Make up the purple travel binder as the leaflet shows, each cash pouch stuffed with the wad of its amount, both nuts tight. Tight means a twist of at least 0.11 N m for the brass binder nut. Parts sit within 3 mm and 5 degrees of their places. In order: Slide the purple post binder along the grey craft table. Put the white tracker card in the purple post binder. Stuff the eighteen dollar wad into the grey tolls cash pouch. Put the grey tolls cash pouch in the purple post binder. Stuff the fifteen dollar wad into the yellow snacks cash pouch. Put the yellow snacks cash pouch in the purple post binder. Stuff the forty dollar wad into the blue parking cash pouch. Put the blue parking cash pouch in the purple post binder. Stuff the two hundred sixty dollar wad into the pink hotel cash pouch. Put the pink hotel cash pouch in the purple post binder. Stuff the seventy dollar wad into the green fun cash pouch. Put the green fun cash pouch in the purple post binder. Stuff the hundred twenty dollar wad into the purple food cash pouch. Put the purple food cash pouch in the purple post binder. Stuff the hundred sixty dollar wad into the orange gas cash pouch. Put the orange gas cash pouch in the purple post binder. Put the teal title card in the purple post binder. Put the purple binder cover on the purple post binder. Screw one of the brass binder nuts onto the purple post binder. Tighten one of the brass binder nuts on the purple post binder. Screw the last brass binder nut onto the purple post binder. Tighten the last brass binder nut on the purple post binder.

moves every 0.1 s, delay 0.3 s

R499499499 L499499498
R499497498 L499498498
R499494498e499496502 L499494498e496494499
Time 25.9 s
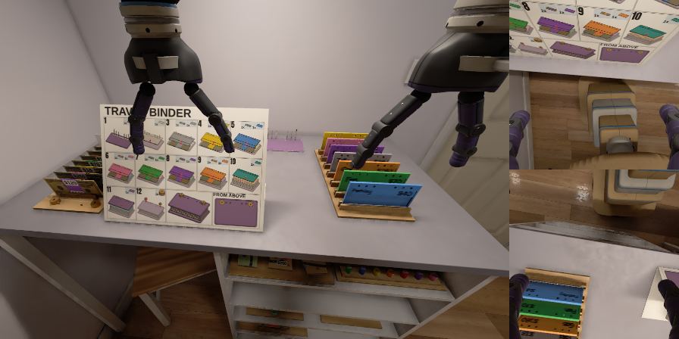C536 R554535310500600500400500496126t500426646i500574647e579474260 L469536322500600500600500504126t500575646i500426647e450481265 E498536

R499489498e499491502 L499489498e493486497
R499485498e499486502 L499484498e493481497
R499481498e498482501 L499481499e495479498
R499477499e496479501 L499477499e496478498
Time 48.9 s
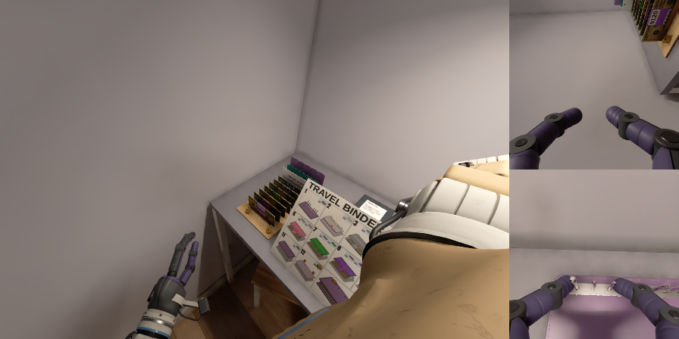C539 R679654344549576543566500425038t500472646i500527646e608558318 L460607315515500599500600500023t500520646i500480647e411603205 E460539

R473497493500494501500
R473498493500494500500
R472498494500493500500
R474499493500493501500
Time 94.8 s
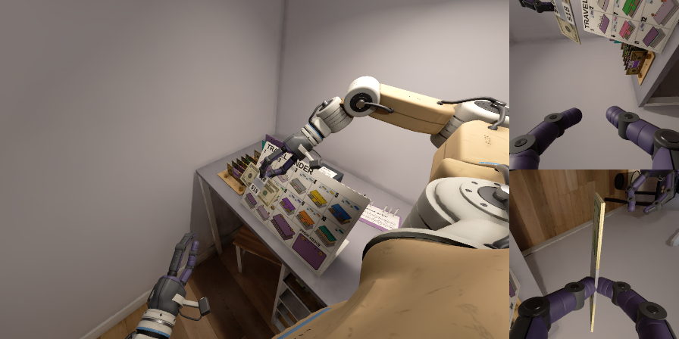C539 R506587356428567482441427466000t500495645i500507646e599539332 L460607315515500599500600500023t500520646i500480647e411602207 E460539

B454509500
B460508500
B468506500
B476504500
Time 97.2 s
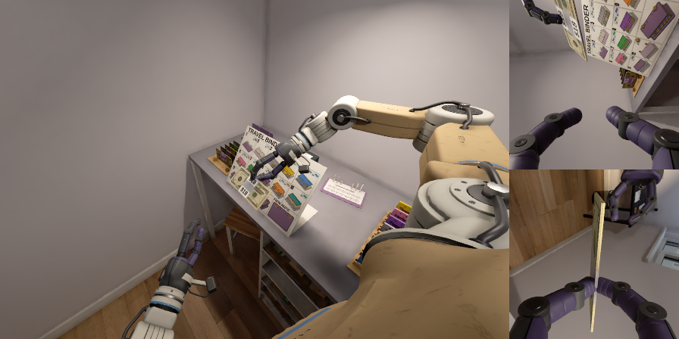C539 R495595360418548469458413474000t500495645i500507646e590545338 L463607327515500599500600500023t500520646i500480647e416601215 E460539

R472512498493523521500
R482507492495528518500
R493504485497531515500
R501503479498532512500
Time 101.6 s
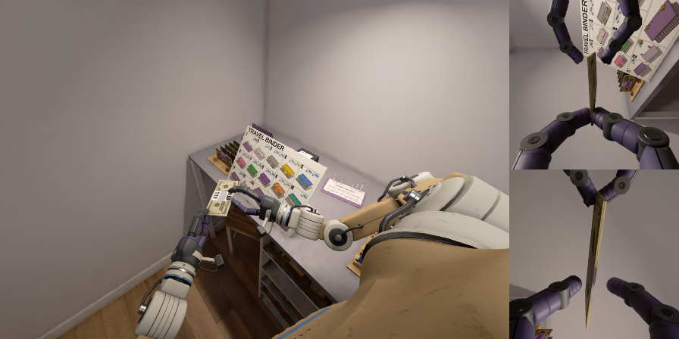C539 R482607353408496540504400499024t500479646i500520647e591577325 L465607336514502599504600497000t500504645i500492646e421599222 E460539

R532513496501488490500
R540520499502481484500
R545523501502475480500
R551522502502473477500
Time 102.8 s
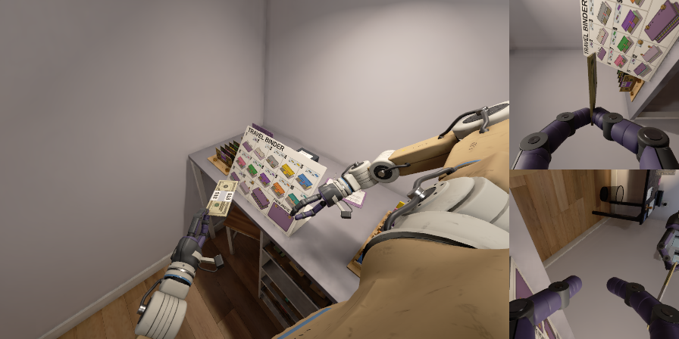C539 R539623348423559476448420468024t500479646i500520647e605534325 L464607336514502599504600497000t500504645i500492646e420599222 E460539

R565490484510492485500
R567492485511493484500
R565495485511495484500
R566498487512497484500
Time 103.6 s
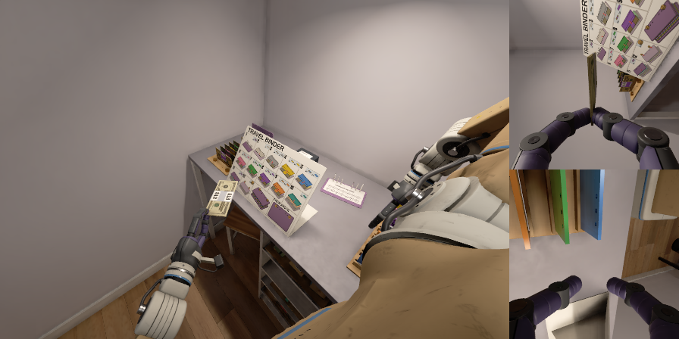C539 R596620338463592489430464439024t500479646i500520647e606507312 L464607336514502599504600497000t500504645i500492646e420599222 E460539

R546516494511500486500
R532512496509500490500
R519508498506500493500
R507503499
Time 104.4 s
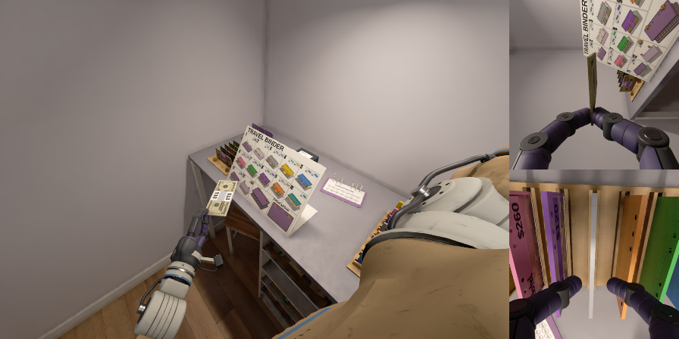C539 R625629336490599511425500434024t500479646i500521647e609510307 L464607336514502599504600497000t500504645i500492646e420599222 E460539

Rt500505500i500494500
R499501499
R499505500t500505500i500494500
R500509501t500505500i500494500
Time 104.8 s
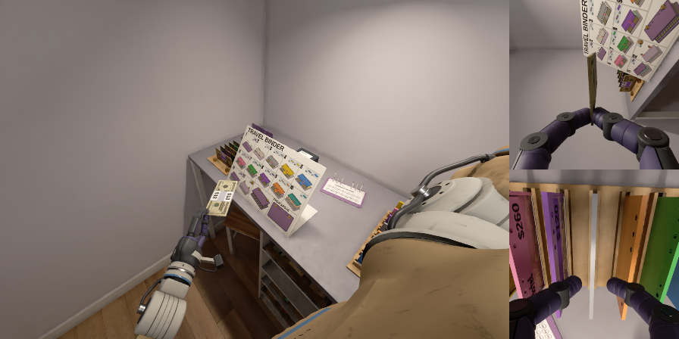C539 R625629336490599511425500434022t500480646i500520647e610510307 L464607336514502599504600497000t500504645i500492646e420599222 E460539

R501511501t500505500i500494500
R500513500501500500500t500505500i500494500
R500513499t500505500i500494499
R500511498t500505500i500494499
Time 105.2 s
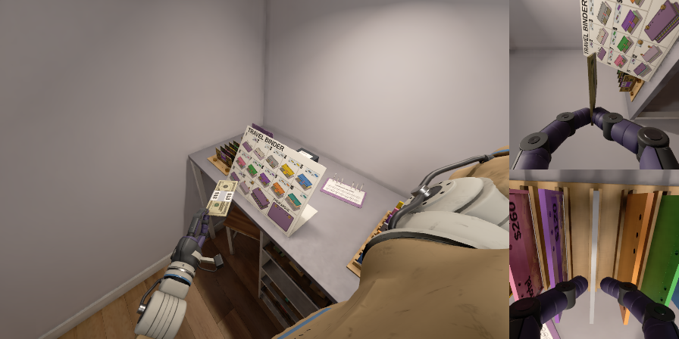C539 R625633336490599511425500434008t500487646i500512647e610513309 L464607336514502599504600497000t500504645i500492646e420599222 E460539

R500507498t500501500i500498499
Rt500507497i500489495
R500500499t500509496i500486494
Rt500510496i500486494
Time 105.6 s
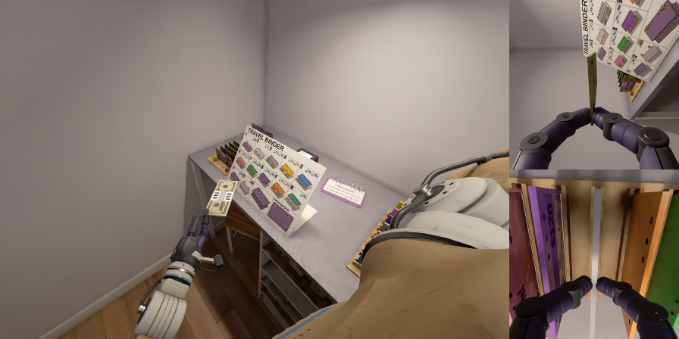C539 R625638336490599512425500434002t500490647i500509647e611518310 L464607336514502599504600497000t500504645i500492646e420599222 E460539

Rt500510495i500485493
R499498498t500511495i500484493
R499493498t500512494i500482492
R500485499
R500473498t500513494i500480491
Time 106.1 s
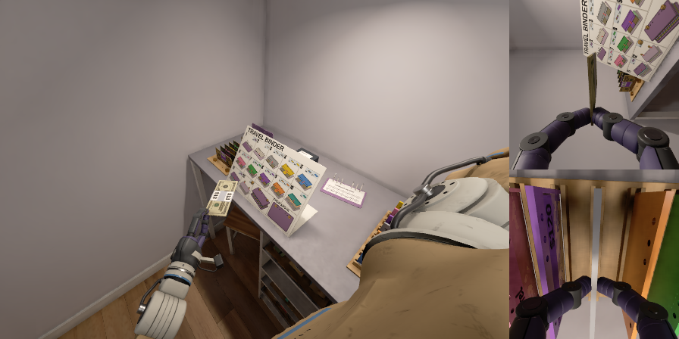C539 R625639337490599512425500434000t500491646i500508647e611518311 L464607336514502599504600497000t500504645i500492646e420599222 E460539

R499463498t500514493i500479489
R499457498i500478489
R497457499499500501500t500515492i500476487
R489460501497500503500
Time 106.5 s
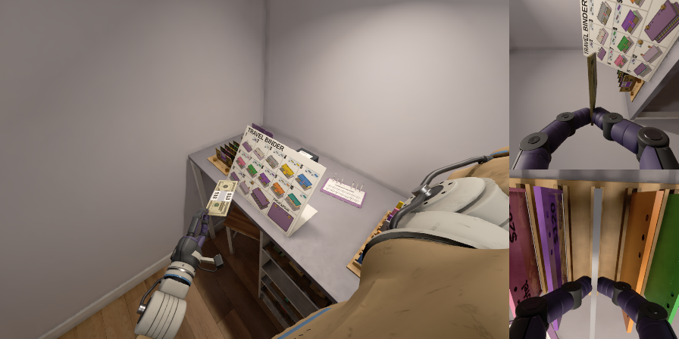C539 R625631336491599512425501434000t500492646i500508647e609509307 L464607336514502599504600497000t500504645i500492646e420599222 E460539

R478468504494499505500t500517492i500474486 Lt500472481i500542466
R461478507490500509500t500517491i500473485
R447486510487501512500t500518491i500472484
R440492511485501513500t500519490i500471483
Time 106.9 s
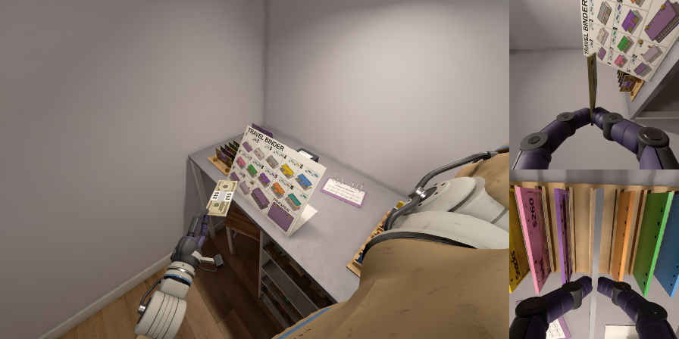C539 R622615337489599509425497434000t500492646i500508647e603498305 L464607336514502599504600497000t500504645i500492646e420599222 E460539

R437495511485502514500
R437497510486503514500t500520489i500469481
R437499510486504514500t500521488i500468480
R438502509487506514500
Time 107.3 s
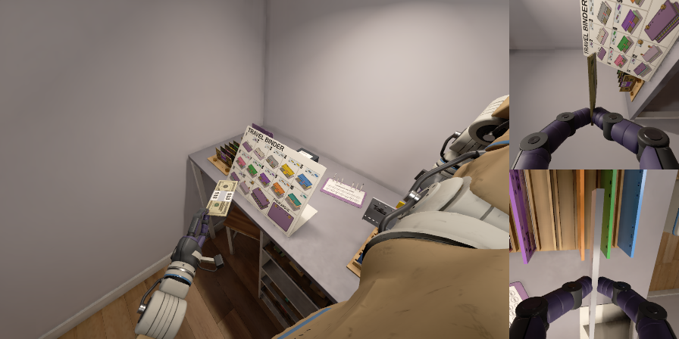C539 R600609341473596491426473438000t500492646i500508647e599498311 L464607336514502599504600497000t500505645i500492645e420599222 E460539

R437504509487507515500t500523487i500466478
R437506509489508515500
R439509508490509515500t500524486i500464476
R438511507490512517500
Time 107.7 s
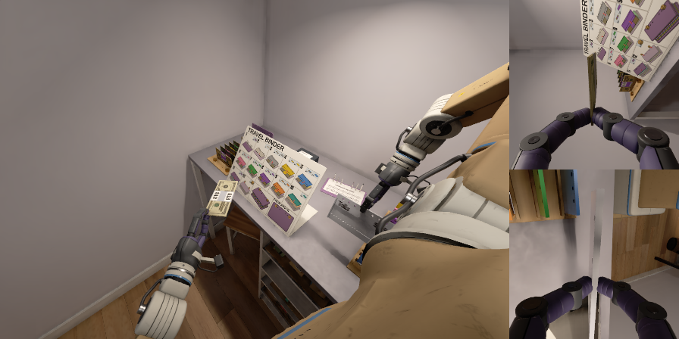C539 R573610345454585475430448451000t500492646i500508647e600508319 L464607336514502599504600497000t500505645i500492645e421599222 E460539

R438513506491514518500t500525485i500462474
R439514505493516519500
R441514503493519520500t500527484i500461472
R445511501494522522500t500527483i500460471
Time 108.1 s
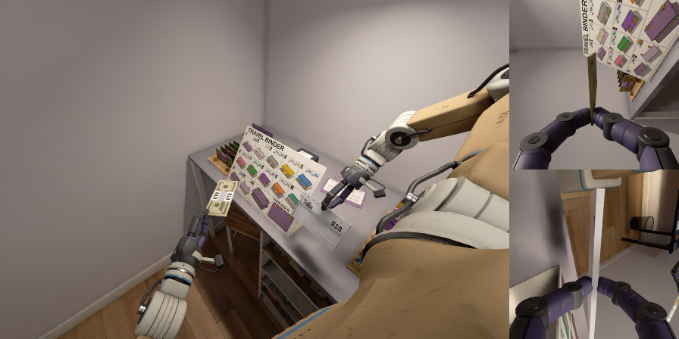C539 R547614349433568471439427470000t500492646i500508647e604526324 L464607336514502599504600497000t500505645i500492645e421599222 E460539

R454505499497524523500t500528482i500459470
R462497495498526524500i500458469
R472488493498526523500t500529481i500458467
R481480492498525522500i500457466
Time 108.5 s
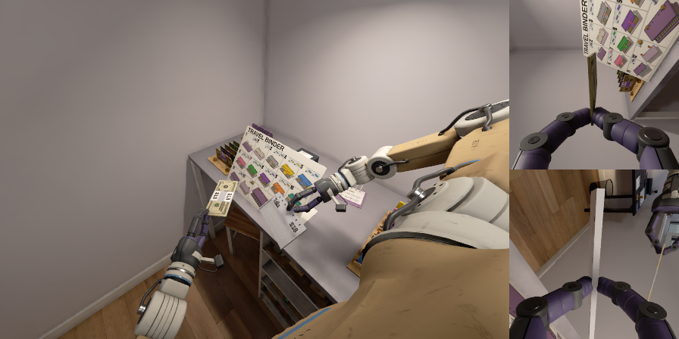C539 R522619351411543486458410493000t500492646i500508647e604543327 L464607336514502599504600497000t500505645i500492645e420599222 E460539

R489476492499521519500t500530480i500456465
R494479493499516514500
R497485495499510509500
R499492498500505505500
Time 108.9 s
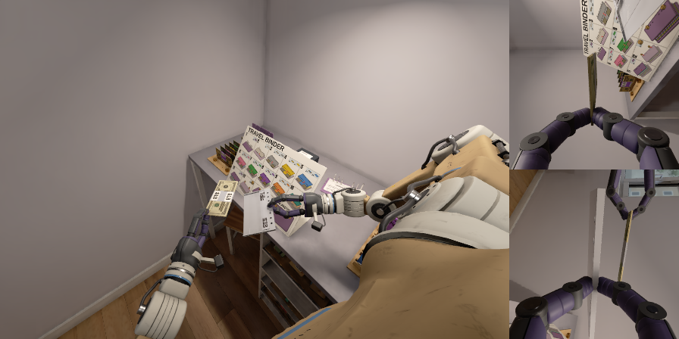C539 R511613349402513517487401506000t500493645i500508647e603554326 L464607336514502599504600497000t500505645i500492645e421599222 E460539

hold
R501498498
hold
R500498498
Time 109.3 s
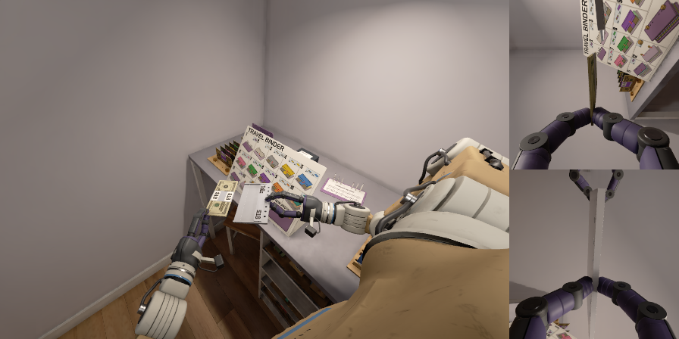C539 R510608349404503529500400508000t500493645i500508647e603557325 L464607336514502599504600497000t500505645i500492645e421599222 E460539

R497498499501500502500
R494498500502500504500
R489498500502500505500
R486498501501500505500
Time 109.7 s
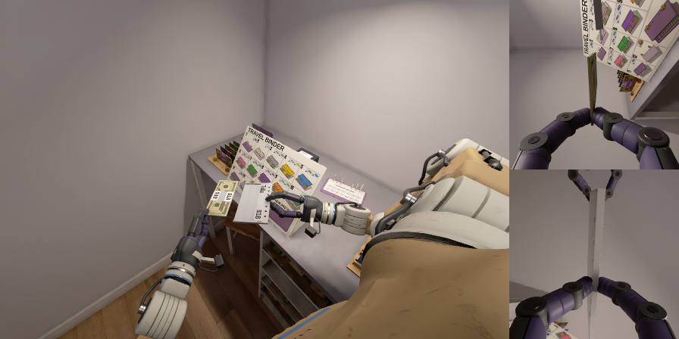C539 R510608349404502529500400508000t500493645i500508647e602558325 L464607336514502599504600497000t500505645i500492645e421599222 E460539

R486497500501500503500
R490496499
R492495500
R491494500i500455464
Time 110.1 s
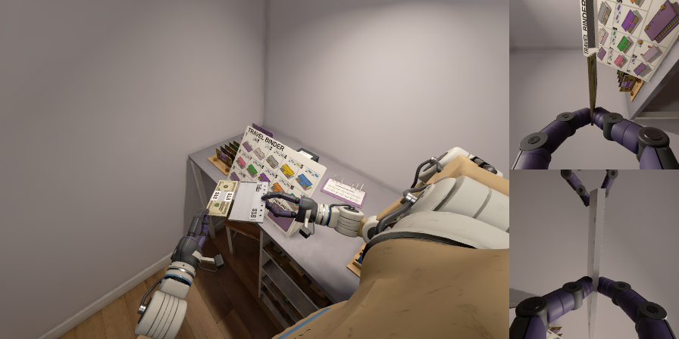C539 R505607350404495528507400506000t500493645i500508647e600563325 L464607336514502599504600497000t500505645i500492645e421599222 E460539

R490496500
R489498500
R487499500
R485500500
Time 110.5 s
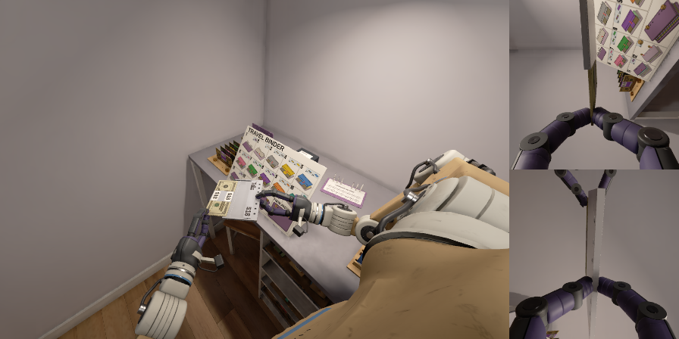C539 R501606350404495529507400505000t500493645i500508647e599564326 L464607336514502599504600497000t500505645i500492645e421599222 E460539

R486501500
R487500500
R492499499
hold
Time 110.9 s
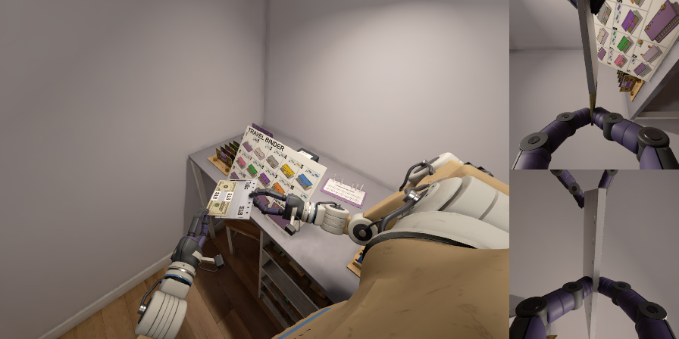C539 R496606351404495529507400505000t500493645i500508647e597567326 L464607336514502599504600497000t500505645i500492645e421599222 E460539

R500498498
hold
Lt500478487i500534477
Lt500492496i500513494
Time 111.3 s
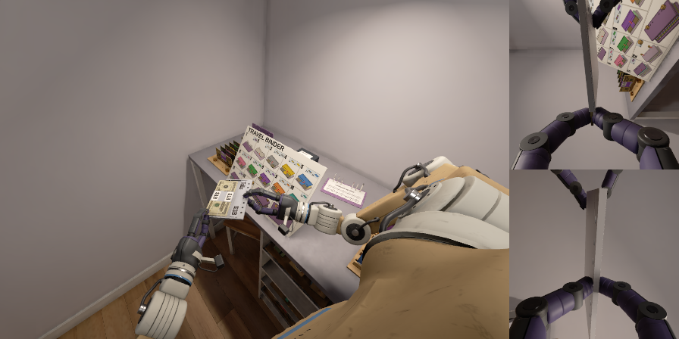C539 R493607351404495529507400505000t500493645i500508647e596568327 L464607336514502599504600497000t500505645i500492645e421599222 E460539

Lt500501500i500499500
Lt500503500i500497500
Lt500505500i500496500
Lt500508500i500494500
Lt500508500
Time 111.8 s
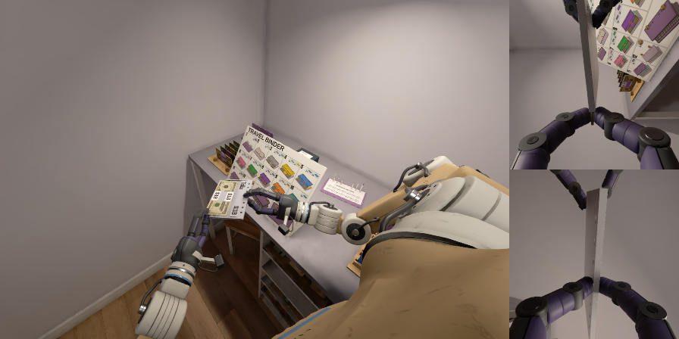C539 R493607351404495529507400505000t500493645i500508647e596568327 L464607336514502599504600497001t500507645i500490646e421599222 E460539

Lt500505501i500498501
hold
L504499497498500499500
L509498496497500498500
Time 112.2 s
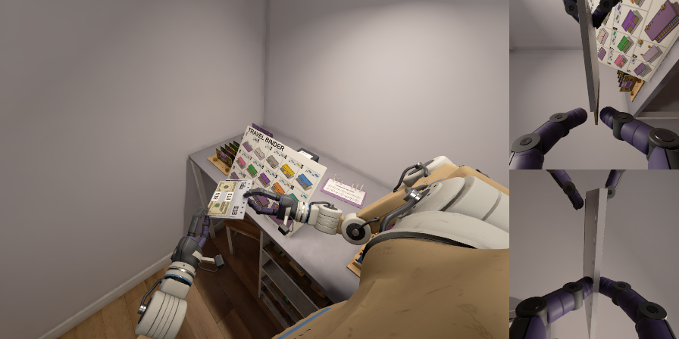C539 R493607351404495529507400505000t500493645i500508647e596568327 L464607336514502599504600497014t500515646i500485646e421599222 E460539

Rt500529482i500455463 L512498495496500497500
L511498495496500497500e503499503
L507498496
hold
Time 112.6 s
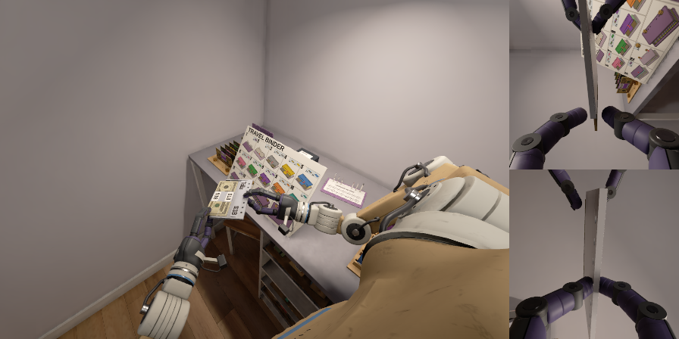C539 R493607351404495529507400505000t500493645i500508647e596568327 L467607335514506599506600493014t500516646i500485647e422600222 E460539

hold
hold
hold
Lt500494500i500506500
hold
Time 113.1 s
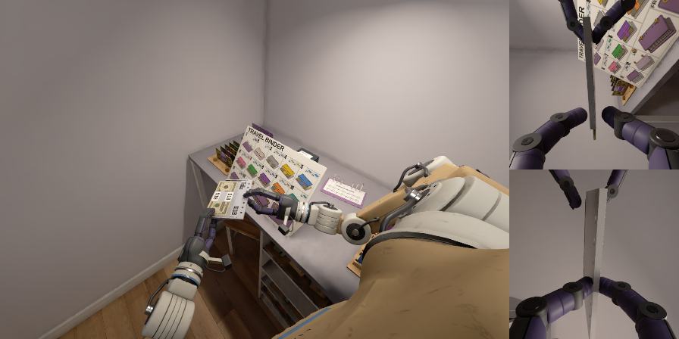C539 R493607351404495529507400505000t500493645i500508647e596568327 L469607334514508599508599491014t500516646i500485647e422600222 E460539

Lt500494500i500506500
Lt500494500i500506500
Lt500496499i500503499
Lt500492496i500513494
Lt500481488i500530481
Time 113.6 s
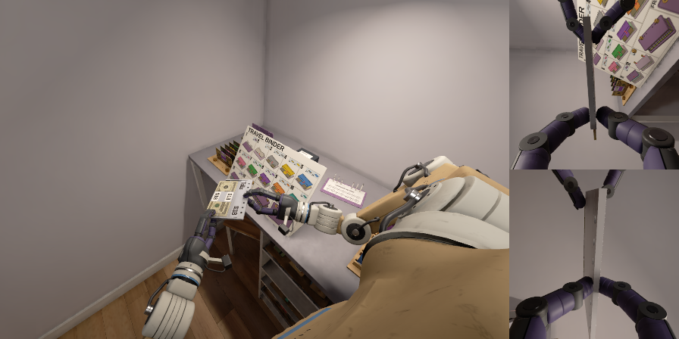C539 R493607351404495529507400505000t500493645i500508647e596568327 L469607334514508599508599491001t500509647i500491647e422599222 E460539

Lt500471480i500542467
Lt500471480i500543466
hold
hold
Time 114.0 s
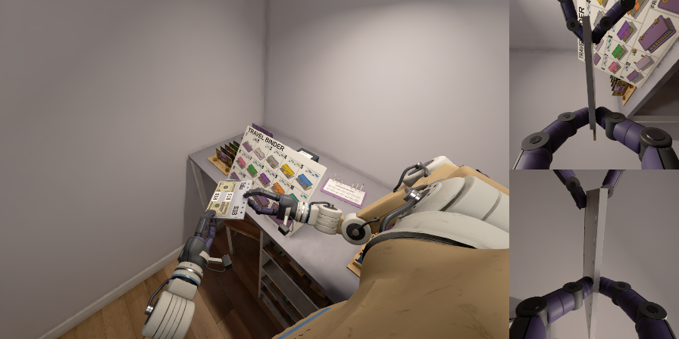C539 R493607351404495529507400505000t500493645i500508647e596568327 L469607334514507599508599491000t500506645i500493646e422600222 E460539

hold
Rt500528482i500454462
Rt500525485i500459469
Rt500511495i500480490
Rt500499500i500501500
Rt500497500i500502500
Rt500496500i500504500
Rt500488500i500512499
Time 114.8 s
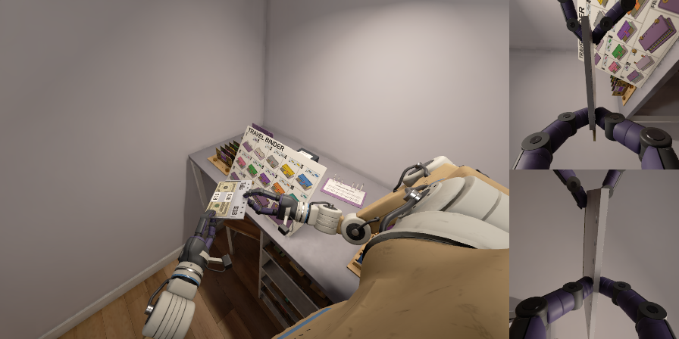C539 R493607351404495529507400505000t500493645i500508647e596568327 L469607335514507599508599491000t500506645i500493646e422600222 E460539

Rt500487500i500511499
Rt500488500i500507499
Rt500497500
Rt500502500 L500498498
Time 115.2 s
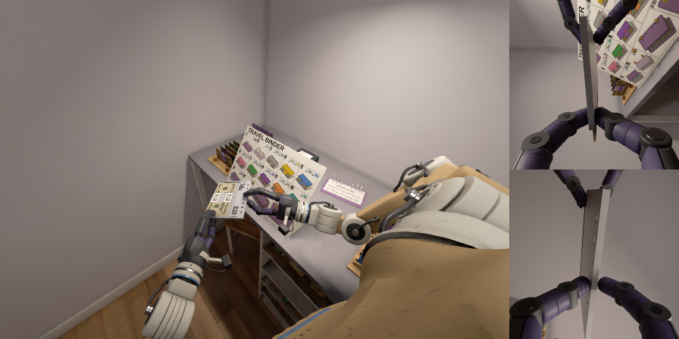C539 R493607351404495529507400505016t500483646i500516647e596568327 L469607334514508599508599491000t500506645i500493646e422600222 E460539

hold
hold
Lt500473482i500543465
R502499498
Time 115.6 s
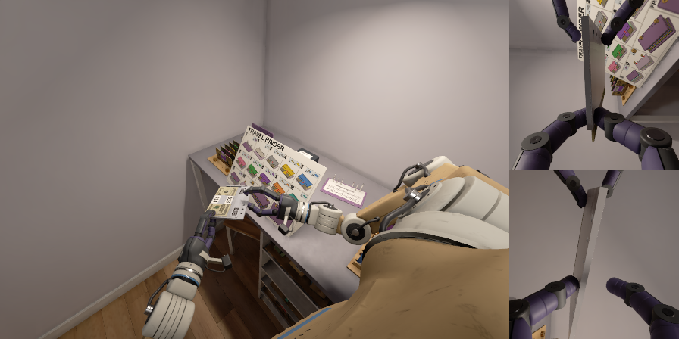C539 R493607351404495529507400505025t500478646i500520646e596568327 L469607334514508599508599491000t500506644i500493646e422600222 E460539

R505499497
R511499495 L500499498501500504500
R515498493500500499500 L500499498502501511500
R511498494499498496500 L500498498504502522500
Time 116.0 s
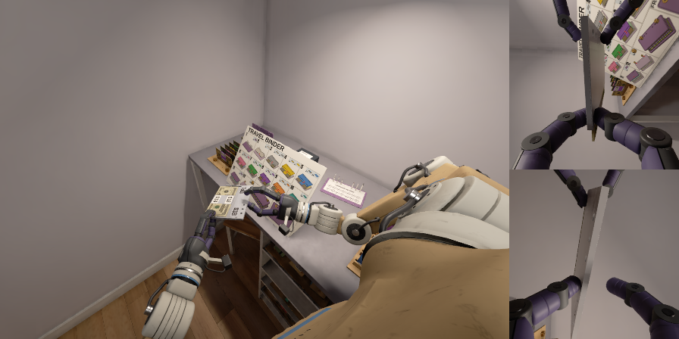C539 R494607351404495529507400505024t500479646i500520646e597568326 L469607334514508599508599491000t500506644i500493646e422600222 E460539

R503497496498496492500 L499498499505502533500
R497496497497495489500 L499498499506503542500
R495495498497494488500 L500498499507504548500e489483517
R494495497497494488500 L500498498508504549500
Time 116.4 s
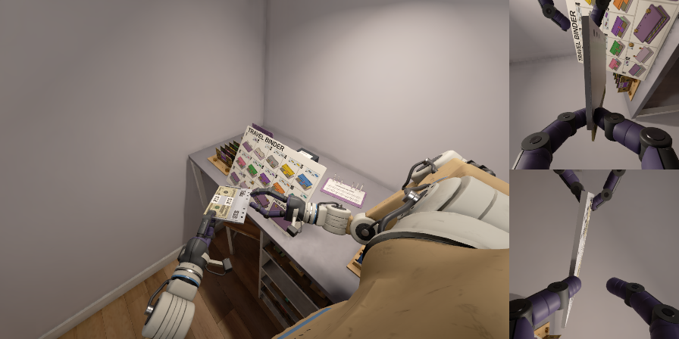C539 R498607349403501526501400507024t500479646i500520646e599562327 L469607334514507599479598496000t500506644i500493646e420598225 E460539

R492494496497494487500 L500498498508504551500
R490493495496494486500 L500498498508503551500e494481518
R489492495496494487500 L500498498507503550500
R486492495497494487500 L500498499507504550500
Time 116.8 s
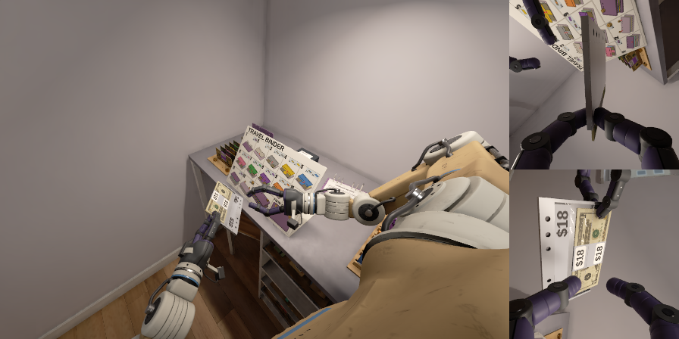C539 R496606348404519518483402511024t500479646i500520646e601552328 L469607334515507599420560508000t500506644i500493646e416591231 E460539

R483492494497493487500 L500499499507504550500
R482491493497494487500 L499499498508503550500
R482491493497494488500 L500498498508503550500
R484492494497495489500 L500498498507503547500e501491507
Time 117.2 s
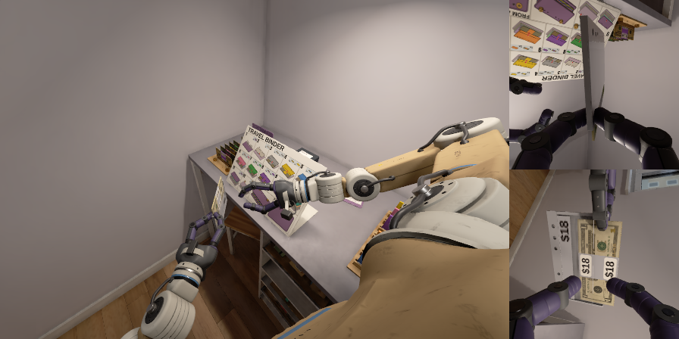C539 R490604347407537509464408513024t500479646i500520646e601547329 L469607334515508599402490515000t500506644i500493646e414583237 E460539

R487493495497496491500 L501498499506503543500e501497502
R491495496498497493500 L500499498505503532500e500502498
R495496497 L500498498503502521500
R498498497500499498500 L500498498502501511500
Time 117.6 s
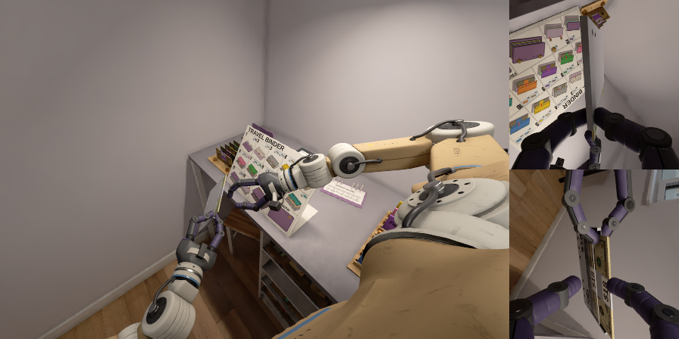C539 R483601344414551501450415515024t500479646i500520646e597549333 L469607334514507599431429515000t500506644i500493646e415579241 E460539

R499498497 L501498498501500504500
hold
hold
R497499498502499500500t500502500i500497500
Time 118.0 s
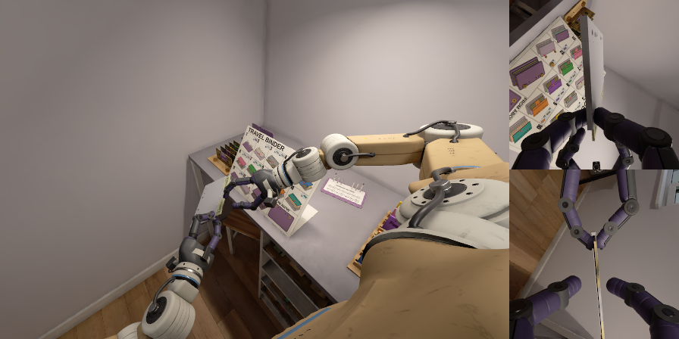C539 R482601344416554499447417514024t500479646i500520646e595550334 L469607334514507599447417514000t500506644i500493646e415578241 E460539

R494501498503498500500t500504500i500496500 Lt500473483i500544464
R490503498505496499500
R487504497507495499500t500504500i500496500
R484506497506496499500t500504500i500496500
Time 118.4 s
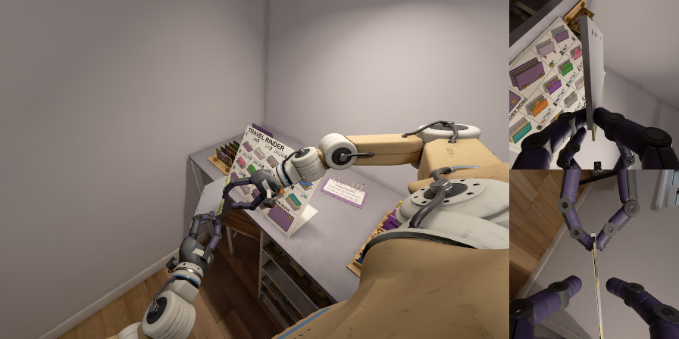C539 R481601344416554499446416512020t500481646i500518646e594552335 L469607334514507599446417514000t500506644i500493646e415578241 E460539

R483508497504497499500t500504500i500496500
R485507498t500504500i500496500
R489505498t500504500i500496500
R495503498t500504500i500496500
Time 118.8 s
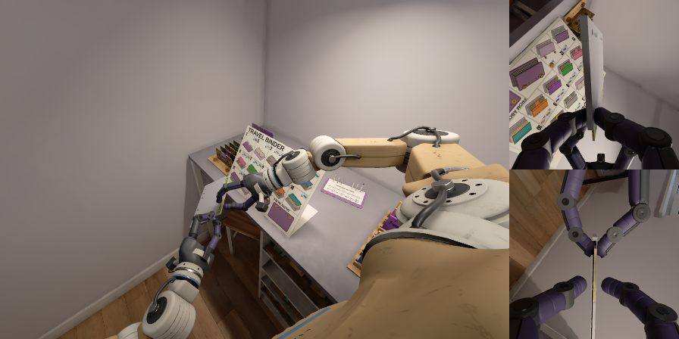C539 R475604343417555498445417502011t500486646i500514646e588557337 L469607334514508599446417514000t500506644i500493646e415578241 E460539

Rt500504500i500496500
R500499498t500504500i500496500
Rt500504500i500495500
Rt500507496i500488494
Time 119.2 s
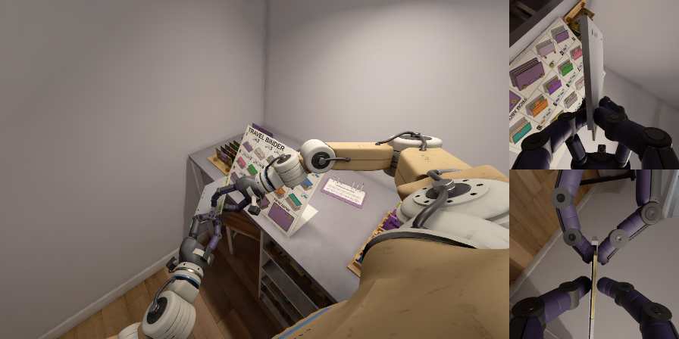C539 R472606343417555498445417501002t500491646i500510646e585559338 L469607334514508599446417514000t500506644i500493646e415578241 E460539

Rt500519489i500471482
Rt500529480i500459467 Lt500479488i500536475
Rt500529480i500459467 Lt500493497i500514494
R500498498t500529480i500459468 Lt500501500i500499500
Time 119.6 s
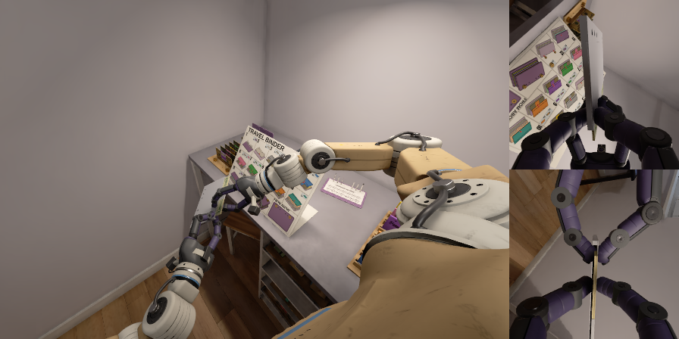C539 R472606343417555498445417502000t500493645i500507646e585559338 L469607334514507599446417514000t500506644i500493646e415578241 E460539

Lt500503500i500497500
Rt500528481 Lt500504499i500495499
Lt500513500i500488499
Lt500513501i500489500
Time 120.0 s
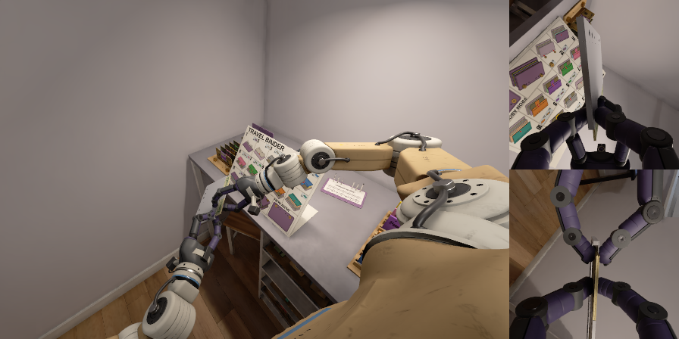C539 R472606343417555498445417502000t500494644i500507645e585559338 L469607334514507599446417514001t500508645i500491647e415578241 E460539

Lt500508501i500493501
R500498499
R502498504501500500500 L499498495
R506495510502500500500 L499498491
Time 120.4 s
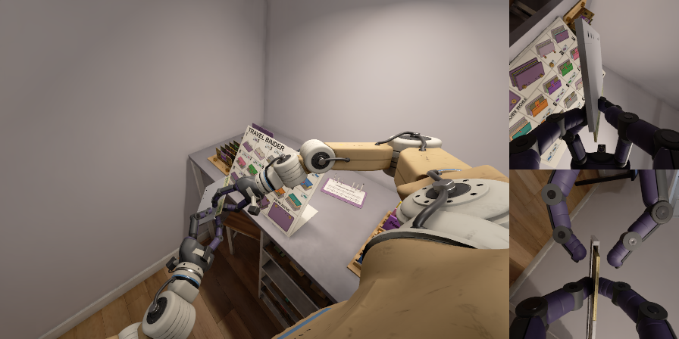C539 R472606343417555498445417502000t500494644i500507645e585559338 L469607334514507599446417514024t500521646i500480646e415578241 E460539

R514485513505501498500 L498498485e494506492
R523475513509501496500 L498497482e492511487
R534464516513502493500 L498497483
R541458519515502491500 L498497488
